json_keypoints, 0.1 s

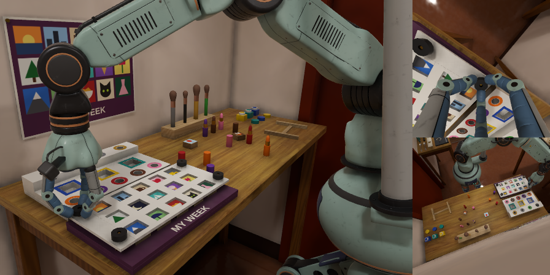R 363 507 55, 0 1 -100, 100 8 0, 19, tips 0 -17 147, 14 7 146, -17 10 146. Base. Camera -95 795 370, 51 -79 -33, -83 -55 4
{"arm": {"points": [362.2, 506.4, 174.7, 343.0, 505.6, 54.7, 382.3, 508.9, 54.8], "thumb": [0.0, -17.3, 146.6], "index": [14.5, 7.4, 145.9], "middle": [-17.1, 9.6, 145.8]}, "base": [0.0, 0.0, 0.000]}

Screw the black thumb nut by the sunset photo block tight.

{"arm": {"points": [363.3, 504.6, 174.9, 352.9, 510.5, 54.8, 375.4, 500.1, 54.9], "thumb": [0.0, -8.3, 142.5], "index": [1.6, 3.1, 139.3], "middle": [-9.6, 0.7, 140.8]}, "base": [0.0, -0.1, 0.000]}
